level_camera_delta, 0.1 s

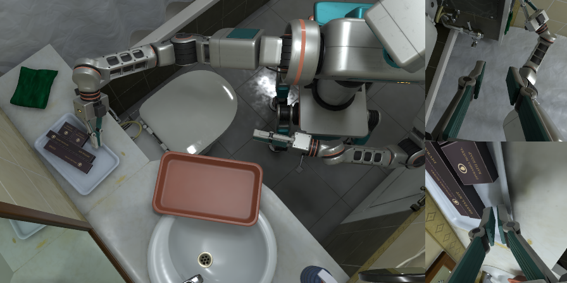R -407 1199 370, -7 78 -62, 56 55 62, 6. L 169 1214 400, -96 10 26, -11 -99 -1, 34. Camera 1230, 0 95 30, 100 0 0

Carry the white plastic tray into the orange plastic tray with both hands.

R527501514500494499502 L500500500500500500500
